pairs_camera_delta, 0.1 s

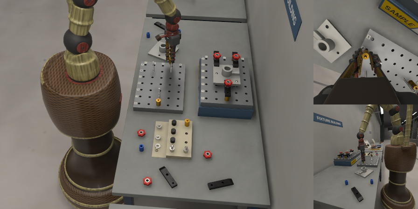R 81 -258 2033, 0 67 74, 42 67 -61, 22. Base. Camera 1427, 0 -67 -74

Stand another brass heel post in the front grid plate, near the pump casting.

position x=+0 y=+0 z=+0 rotation rx=-0.1 ry=+0.0 rz=+0.0 grip=-9 | base forward=+0 left=+0 turn_left=+0.0
